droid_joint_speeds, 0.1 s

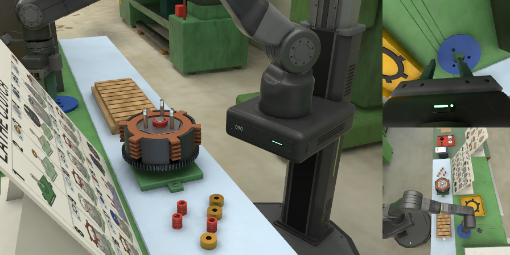R joints 28 53 58 0 69 21, 586 -359 36, 0 0 -100, -76 -65 1, 55. Torso joints 390. Base. Camera 1024 594 429, -64 -64 -43, -71 70 0

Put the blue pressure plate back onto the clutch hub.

[0.00, 0.10, 0.09, 0.00, -0.19, 0.00, 0.50, -0.001, 0.000, 0.000, 0.00]
